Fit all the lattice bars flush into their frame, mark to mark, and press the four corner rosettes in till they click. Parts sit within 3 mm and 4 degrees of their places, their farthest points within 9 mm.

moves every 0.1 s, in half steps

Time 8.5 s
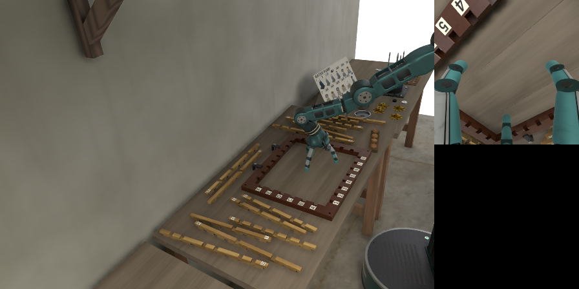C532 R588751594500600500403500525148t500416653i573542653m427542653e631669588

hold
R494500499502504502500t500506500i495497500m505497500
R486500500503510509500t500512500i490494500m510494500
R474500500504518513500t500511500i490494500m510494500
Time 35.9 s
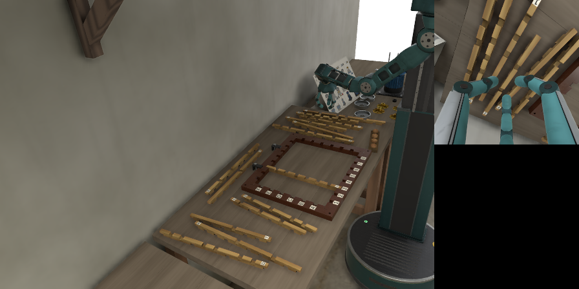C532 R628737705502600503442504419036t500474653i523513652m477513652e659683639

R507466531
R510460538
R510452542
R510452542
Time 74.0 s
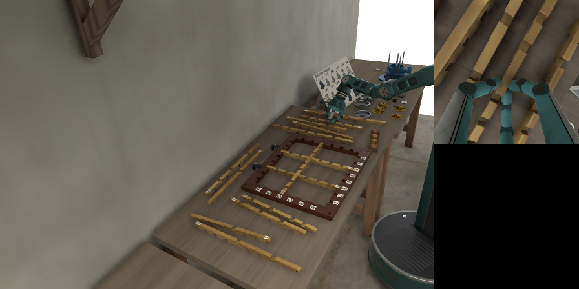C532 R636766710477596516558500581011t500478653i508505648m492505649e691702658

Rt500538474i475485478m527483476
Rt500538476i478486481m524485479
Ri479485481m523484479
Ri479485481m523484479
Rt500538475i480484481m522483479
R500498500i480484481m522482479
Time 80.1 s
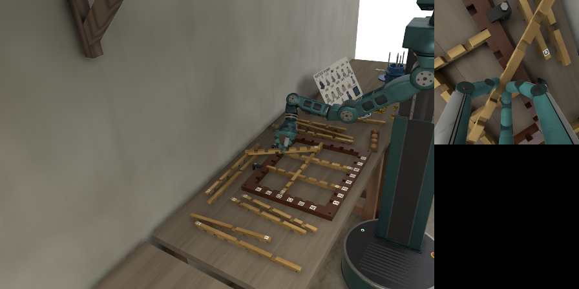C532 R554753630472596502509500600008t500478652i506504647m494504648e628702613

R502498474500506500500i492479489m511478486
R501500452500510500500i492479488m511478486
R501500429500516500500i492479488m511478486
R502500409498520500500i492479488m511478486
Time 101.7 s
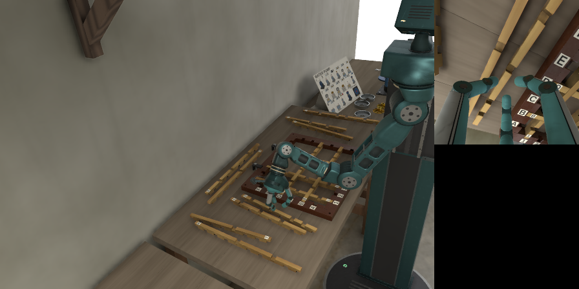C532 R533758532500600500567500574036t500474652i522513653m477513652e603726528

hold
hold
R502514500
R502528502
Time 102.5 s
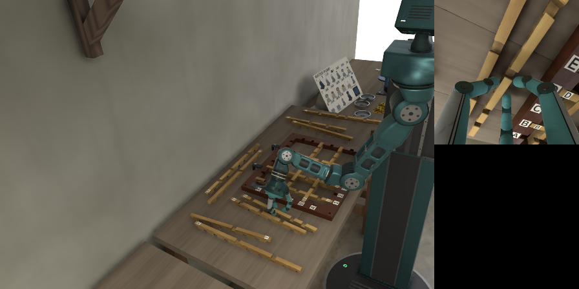C532 R533766533500600500568500574030t500477652i519511653m479512652e605727527

Rt500504500i495497500m504498500
Rt500504500i495497500m504498500
R502500502t500505500i495497500m504498500
Rt500499500i500500499m504498500
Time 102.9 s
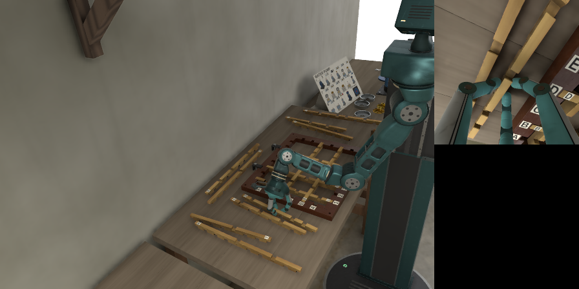C532 R533766533500600500568500574022t500479653i516509653m483510653e606727527

Ri500500499m505497500
hold
R502500502m505497500
Rm505497500
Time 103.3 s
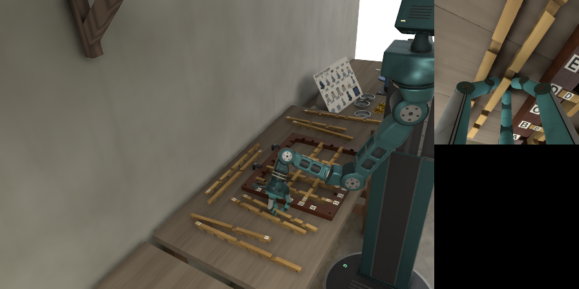C532 R534766533500600500568500574021t500477653i516509652m487507653e606727527

Rm506497499
Rm506496499
Rm507496499
Rt500507497i493496497m509495495
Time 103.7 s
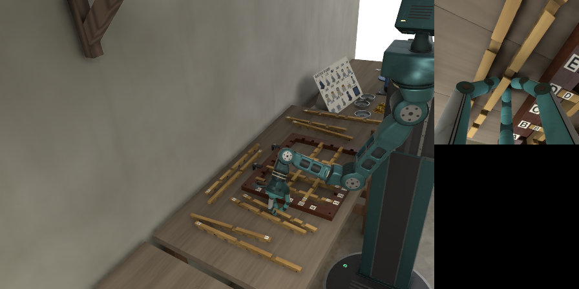C532 R534766533500600500568500574018t500476653i515509652m491505654e606727527

Rt500521490i477487486m523487482
Rt500532481i466481472m534480467
Rt500536477i470483472m535480464
Rm533481467
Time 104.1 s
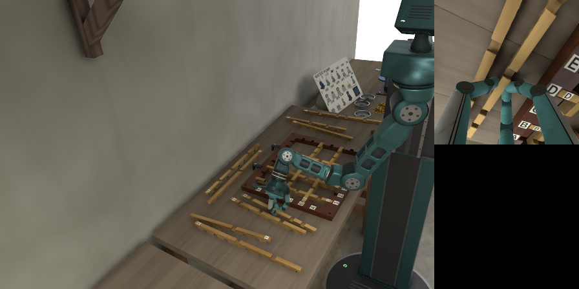C532 R534766533500600500568500574007t500477652i506503648m495503651e606727527

Rt500535478i473484474m532481468
Ri473484474m532481468
hold
R500496500i473483474m532481469
R500480500i473483474m531481469
R500462502500498500500i473483473m531480469
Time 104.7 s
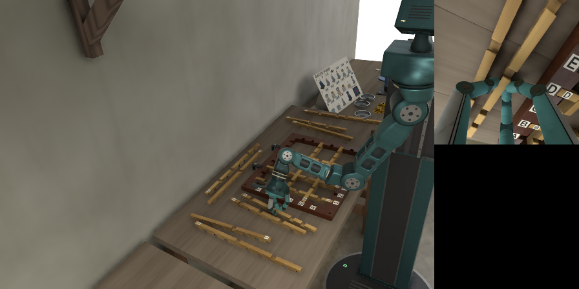C532 R534765533500600500568500574007t500477652i506503648m495503651e606727527

R494444513502494498500i473482473m531480469
R485438530505486497500i473482473m531480469
R470452564507472493500i473482473m531480469
R457476597512456490500i473482473m531480470
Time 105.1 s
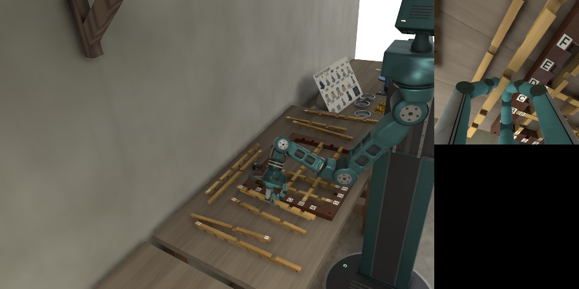C532 R532755537501600502562497578007t500477652i506503648m495503651e597722532

R452492618516448490500i474481473m530480470
R455498623517444493500i474481472m530480470
R465498624519440495500i474481472m530480470
R475498624521436497500i474480472m530480470
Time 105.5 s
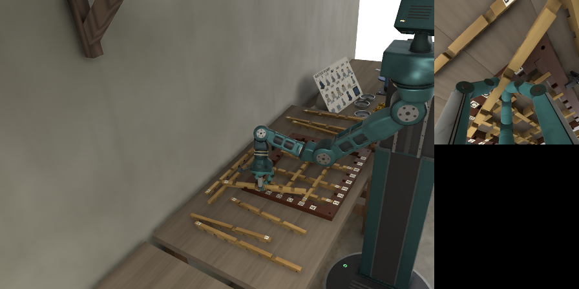C532 R522753562505599514529485594007t500477652i506503648m495503651e582705544

R488500620520434499500i474480472m530480471
R498500617520434501500i474480472m529480471
R511500611516432502500i474480472m529480471
R520500606514432502500i474480472m529480472
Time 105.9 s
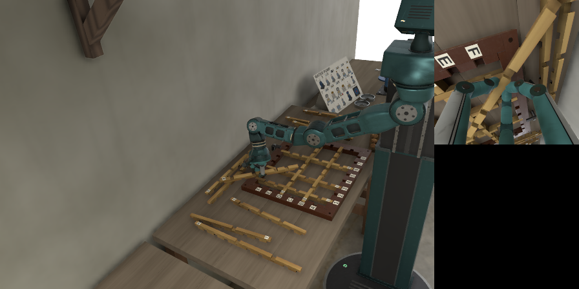C532 R520753590493595529479470593007t500477652i506503648m495503651e577690555

R532500598512432504500i474480472m529480472
R541500593509432505500i474479472m528480473
R550500584506432503500i474479472m528480473
R557498577502430500500i474479471m528480473
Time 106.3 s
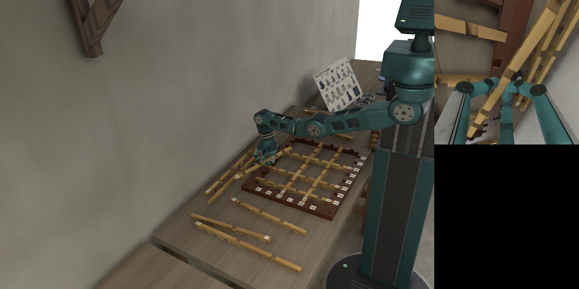C532 R528753609477593527440464571007t500477652i506503648m495503651e582687564

R566498571498430498500i474479471m528480473
R575500564497432495500i474479471m527480474
R581500553497432491500t501536478i474479471m527480474
R586498543498432490500i474479471m527480475
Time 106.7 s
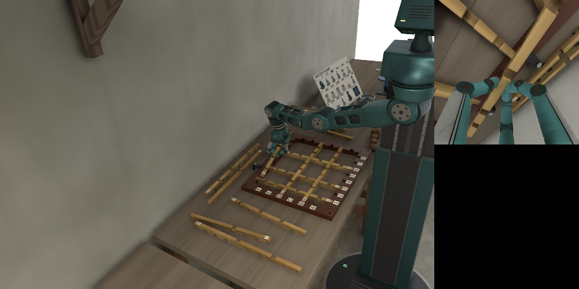C532 R543753622469594512412467535007t500477652i506503648m495503651e589687573

R594498536498432486500i474479471m527480475
R598498531498434484500i474478470m526480475
R602500523499434482500t501536477i474478470m526480475
R604500522503434480500t501536477i474478470m526480475
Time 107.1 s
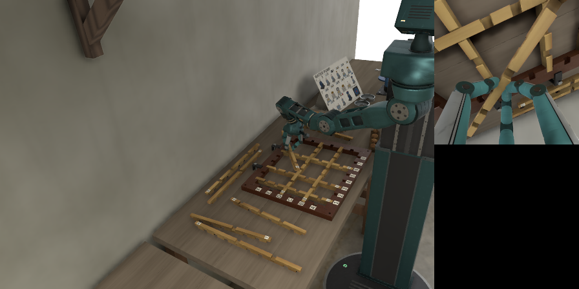C532 R563753629477597498403477491007t500477652i506503648m495503651e598694575

R606500518505434479500t501536477i474478470m526480476
R609500515507434481500t501536477i474478470m525480476
R609500513509434483500t501536477i474478470m525480476
R609502515511436483500t501536477i474478470m525481477
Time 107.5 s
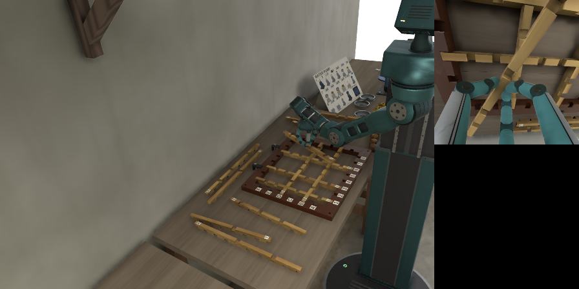C532 R583753632490599495413489452007t500477652i506503648m495503651e609707571

R597504513510444485500t501536477i474478470m524481477
R583510511510452489500t501536477i474477469m524481477
R558522507507464493500t501536477i474477469m524481478
R536532503505478495500t501536477i474477469m524481478
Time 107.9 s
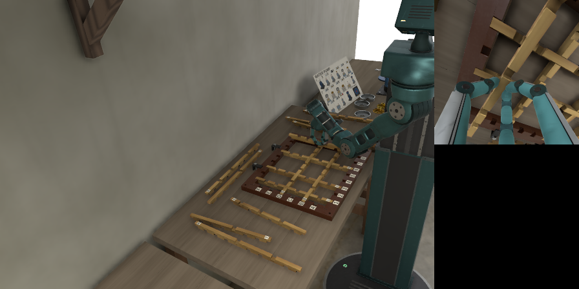C532 R603755635500600501438501421007t500477652i506503648m495503651e619717564

R516524502t501536477i474477469m523481478
R504510501t501536477i474477469m523481479
Rt501536477i474477469m523481479
Rt501536477i474477469m522481480
Rt501536477i474477469m522481480
Rt501536477i474476469m522481480
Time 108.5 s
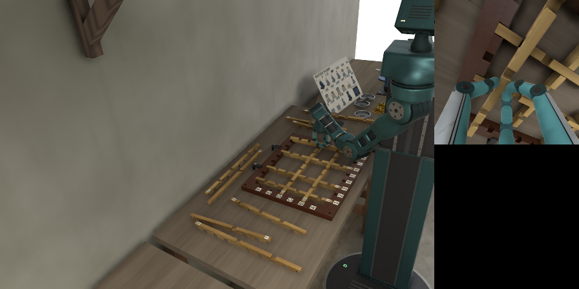C532 R605758635502600502441502419007t500477652i506503648m495503651e621719562

Rt501536477i474476469m522481481
Rt501536477i474476469m521481481
Rt501536477i474476468m521481481
R498504500502498502500t501536477i474476468m521481481
R498508500504498503500t501536477i474476468m520481482
R498514498t501536477i475476468m520481482
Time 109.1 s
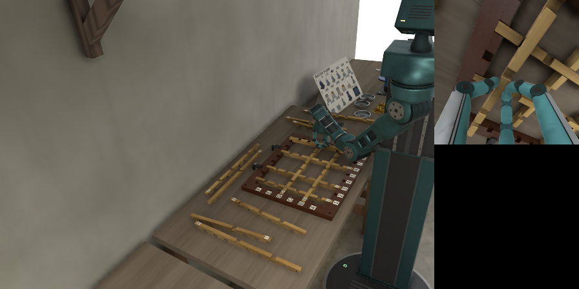C532 R605759636501600503442503418007t500477652i506503648m495503651e621720562

R500518498t501536477i475476468m520481482
R500520500t501536477i475476468m520481483
R500522500t501536477i475475468m519481483
R500524500t501536477i475475468m519481483
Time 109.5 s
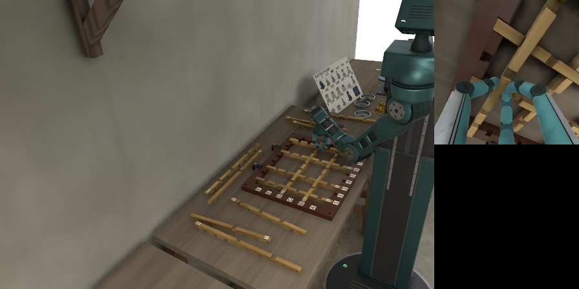C532 R605762635501600504442503419007t500477652i506503647m495503651e621720561

R500524500t501536477i475475468m519481483
Rt501536477i475475468m518482484
Rt501536477i475475468m518482484
Rt501536477i475475468m518482484
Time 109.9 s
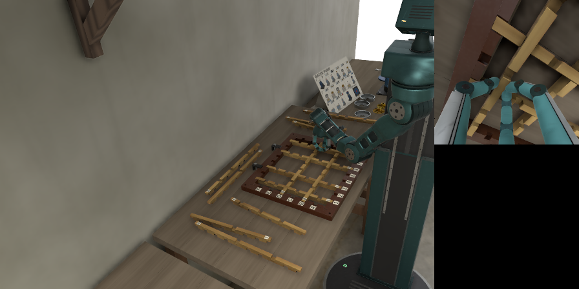C532 R605764636500600504442503419007t500477652i506503647m495503651e621720560

Rt501536476i475475467m517482484
Rt501536476i475475467m517482484
Rt501536477i475475468m517482485
Rt501529484i477481475m513486489
R500508500t500510496i492492494m504495497
R500506500t500499500i501500500m499500500
R500502500t500499500i501501500m499501500
R498500500t500499500i501501500
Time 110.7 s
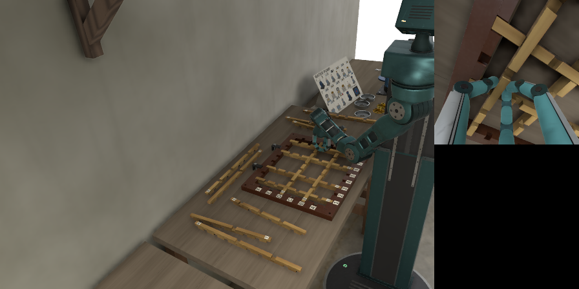C532 R605764635500600504442503419010t500475652i507504648m494503651e621721560

R498496500m499501500
R498492498
R498480498
R497472495498500502500t500500499i501501500m498501500
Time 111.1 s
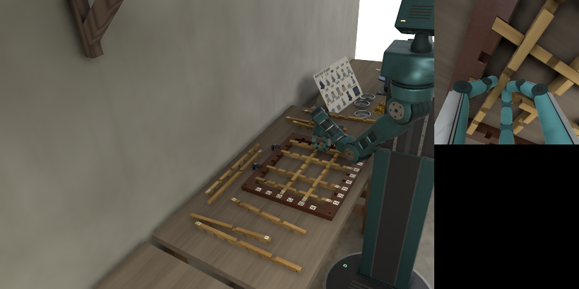C532 R605763635500600503442503419013t500473653i508505648m493504651e621721560

R495476493495500505500t500496499i509505502m491505500
R494488489491500507500i511507503m486508501
R494498489491500505500t500498500i511506503
R495506491493500505500t500502501i507504503m492505501
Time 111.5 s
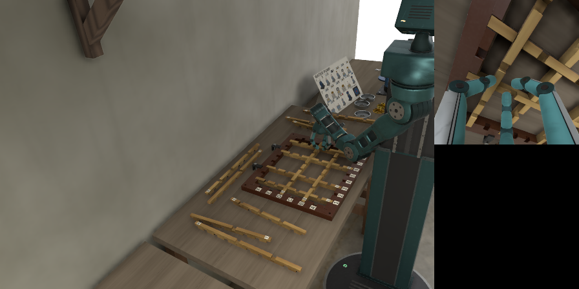C532 R603759633497600499442497418032t500470652i518510650m482511652e621720562

R497514493495500503500t500504501
R500520498t500504500i502501501
R500522498t500503500
R500518498i501501500
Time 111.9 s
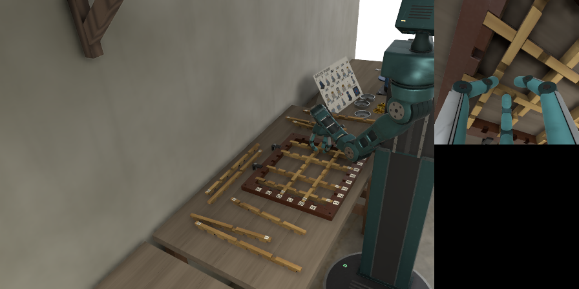C532 R603761633496600497442495419034t500474652i521512652m478513652e621720562

hold
R497516495
hold
Rt500499502
R497514495t500498502
R497508495
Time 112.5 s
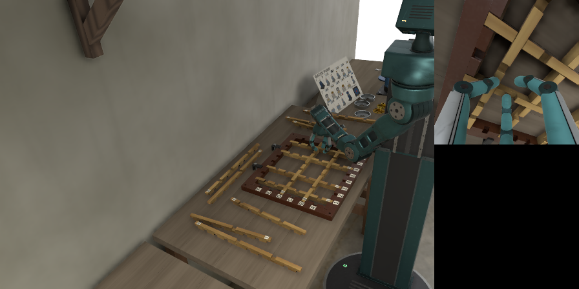C532 R603762633496600499442497419034t500476652i522513652m478513652e621720561

R497500495
R499486496
R500472500t500499501
R502460516t500500499
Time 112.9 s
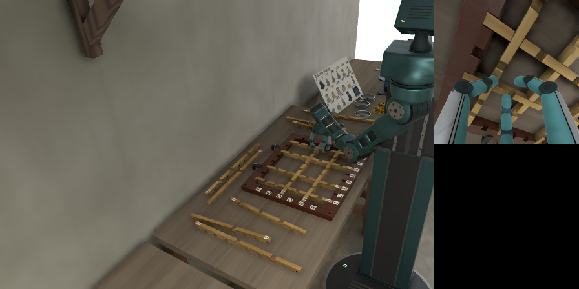C532 R603759632496600497442495419035t500473653i522513652m478513652e621719562

R502458529
R502470539t500501499
R500486538
R500496524
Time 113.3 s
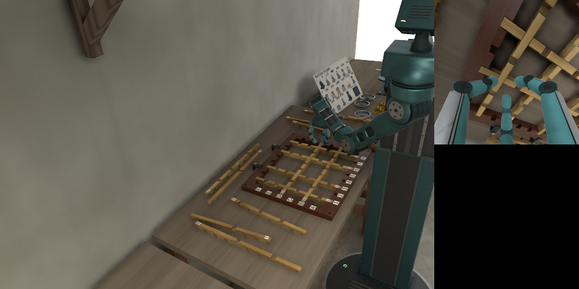C532 R603753639495600497442495419035t500474652i522513652m478513652e620714569

hold
R500500500
hold
hold
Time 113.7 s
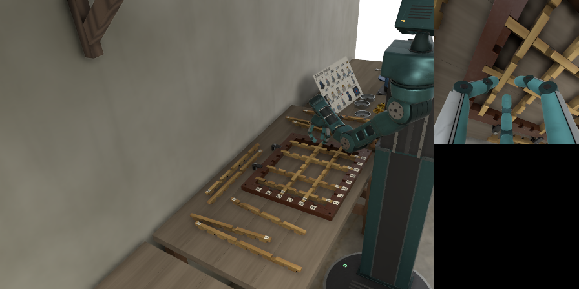C532 R603753640495600497442495419035t500474652i522513652m478513652e620713570

B494500500
B485500500
B473500500
B462500500
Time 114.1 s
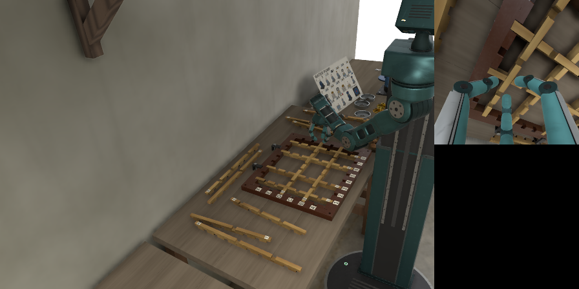C532 R606753644496600497442495419035t500474652i522513652m478513652e623713574

B452500500
B444500500
B438500500
B433500500
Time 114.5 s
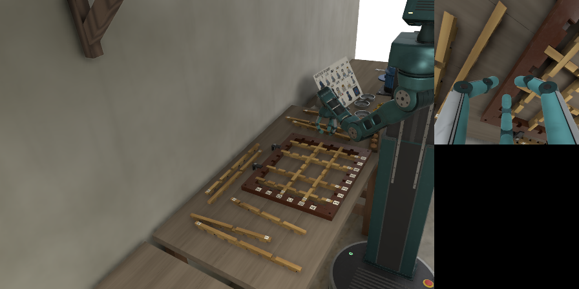C532 R617753660496600497442495419035t500474652i522513652m478513652e636713592

B430500500
B429500500
B430500500
B433500500
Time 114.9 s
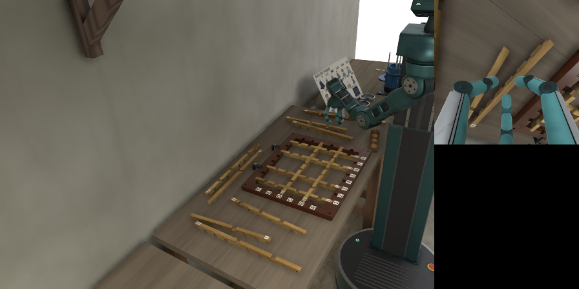C532 R636753686495600497442495419035t500474652i522513652m478513652e652713615

B438500500
B445500500
B453500500
B462500500
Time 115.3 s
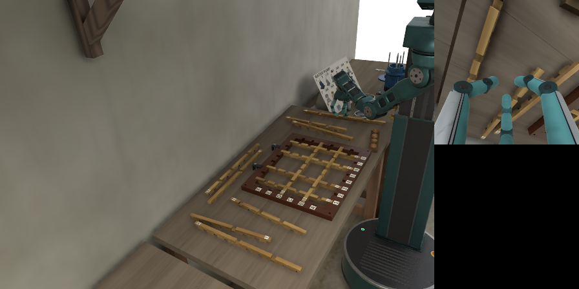C532 R648753704495600497442494419035t500474652i522513652m478513652e666713634

B473500500
B484500500
hold
hold
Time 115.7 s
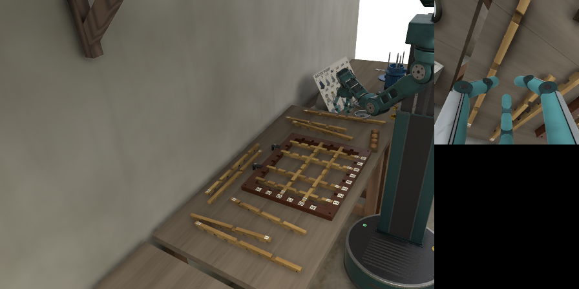C532 R654753712495600496442494419035t500474652i522513652m478513652e671713641

hold
hold
hold
R504502515500498498500
